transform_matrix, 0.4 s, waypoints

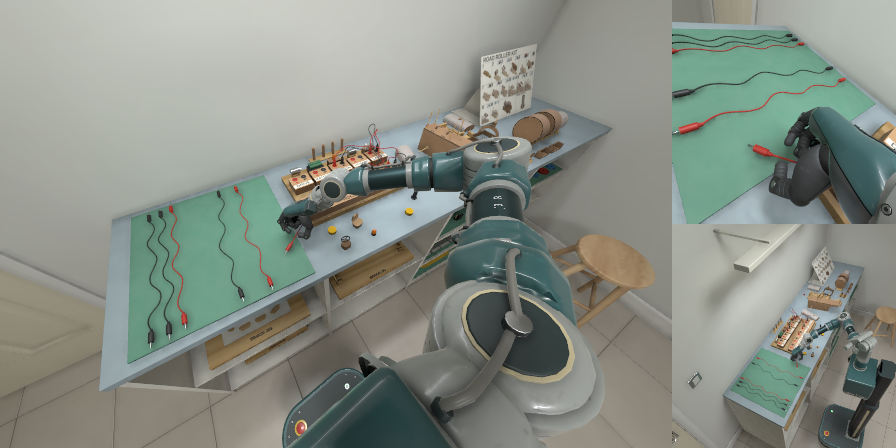R 507 -174 841, -17 30 -94, 87 50 0, 12, tips 17 28 106, 17 67 108, 6 44 74, -10 40 66, -21 39 60. Base. Head -36 52. Camera 115 -49 1398, 50 -36 -79, -58 -81 0
matrix: -0.469 0.867 -0.170 0.507 0.814 0.499 0.298 -0.174 0.343 0.002 -0.939 0.841; gripper: 0.012; thumb: 0.017 0.028 0.106; index: 0.017 0.067 0.108; middle: 0.006 0.044 0.074; ring: -0.010 0.040 0.066; little: -0.021 0.039 0.060
base: 0.000 0.000 0.000
head: -0.621 0.900

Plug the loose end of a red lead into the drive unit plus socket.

matrix: -0.432 0.888 -0.157 0.502 0.833 0.460 0.307 -0.148 0.345 0.002 -0.939 0.803; thumb: 0.018 0.028 0.106; middle: 0.006 0.043 0.074
head: -0.622 0.902
